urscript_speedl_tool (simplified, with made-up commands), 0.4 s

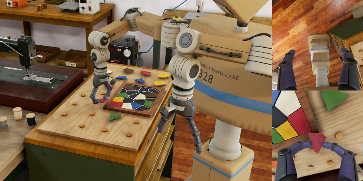R -154 800 1459, -1 100 0, -64 0 -77, 26, tips 0 -23 130, 0 20 131. L 139 610 880, 0 100 0, -71 0 71, 126, tips 0 75 146, 0 -74 147. Base. Camera 853, 1 45 89, 100 -1 0

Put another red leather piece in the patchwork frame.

right: speedl(in_tool([0.045, -0.205, 0.002, -0.01, 0.01, 1.76]), a=5)
right: rq_move(206)
right: set_thumb([0.000, 0.000, 0.000])
right: set_index([0.000, 0.000, 0.000])
left: speedl(in_tool([0.000, 0.000, 0.000, 0.00, 0.00, 0.00]), a=5)
left: rq_move(0)
left: set_thumb([0.000, 0.000, 0.000])
left: set_index([0.000, 0.000, 0.000])
set_base([0.000, 0.000, 0.000])
